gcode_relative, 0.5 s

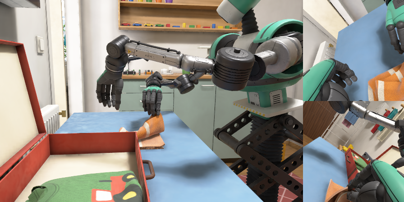R 487 53 105, 8 49 -87, 15 85 50, 0, tips 13 40 125, 22 54 127, 1 51 126, -13 47 121, -28 49 110. L 648 120 152, 0 0 -100, -32 95 0, 41, tips 15 -19 124, 21 -75 126, 4 -74 125, -12 -75 122, -28 -77 109. Base. Camera 630 948 304, -13 -98 -17, -99 13 1

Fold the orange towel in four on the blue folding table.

T1 G91 G1 X-0.6 Y-0.4 Z-0.5 A2.9 B-0.8 C-0.1 S0.0
T2 G91 G1 X-6.2 Y-9.9 Z-4.1 A6.8 B1.5 C-3.2 S33.1
T2 M100 (thumb) 0.3 -2.5 -0.4
T2 M100 (index) -0.1 2.4 -0.5
T2 M100 (middle) 0.0 2.4 -0.6
T2 M100 (ring) 0.0 1.8 0.0
T2 M100 (little) 1.0 3.1 0.0
